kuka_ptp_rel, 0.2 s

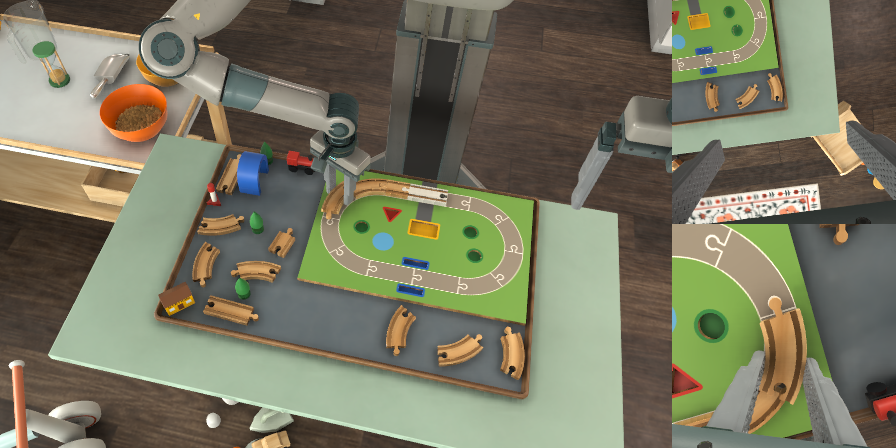R joints 61 39 -114 124 -135 72 -55, 354 -171 53, -1 0 -100, -44 -90 1, 40. L joints 113 41 -98 87 107 -98 46, 648 282 549, 0 0 -100, 0 100 0, 128. Torso joints 845. Base. Camera 1173 9 1203, -53 -12 -84, -22 98 -1

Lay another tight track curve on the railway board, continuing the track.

R: PTP_REL {A1 -0.19, A2 -0.39, A3 -0.01, A4 -0.06, A5 -0.44, A6 0.45, A7 0.54}
R: GRIP(30.3)
L: PTP_REL {A1 -0.04, A2 0.01, A3 -0.01, A4 -0.11, A5 -0.02, A6 0.01, A7 -0.12}
